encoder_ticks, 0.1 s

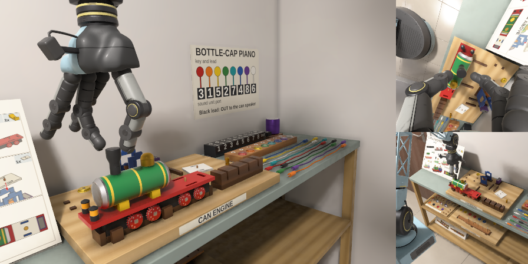R joints -35 37 -15 103 13 41 -15, 669 265 195, 0 0 -100, 89 46 0, 39, tips 0 -32 175, 30 123 159, 0 30 178, -30 124 157. Torso joints 596. Camera 229 402 280, 80 -57 -19, -59 -81 -6
1655,2470,1881,3220,2201,2520,1882,39,0,-32,175,30,123,159,0,30,178,-30,124,157,596

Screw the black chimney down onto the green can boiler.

1714,2462,1959,3220,2131,2514,1653,39,0,-33,175,30,126,156,0,31,178,-30,125,157,596
